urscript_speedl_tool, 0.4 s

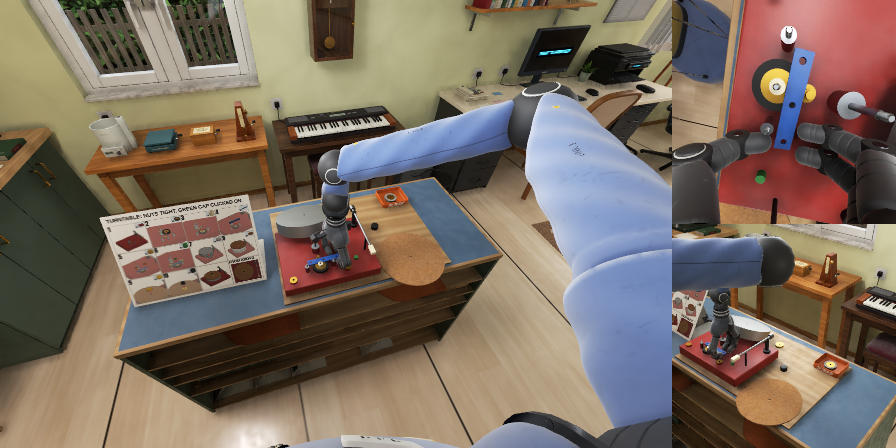R -1 750 563, 1 100 0, -45 0 89, 28, tips 0 -26 158, 15 24 160, -15 25 160. Base. Head -7 46. Camera 1675, 0 72 69, 100 0 0

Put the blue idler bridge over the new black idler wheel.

speedl(in_tool([0.000, 0.000, 0.000, 0.00, 0.00, 0.00]), a=5)
rq_move(228)
set_thumb([0.000, 0.018, 0.000])
set_index([0.000, -0.012, 0.001])
set_middle([0.000, -0.013, 0.000])
set_base([0.000, 0.000, 0.000])
set_head([0.00, 0.00])
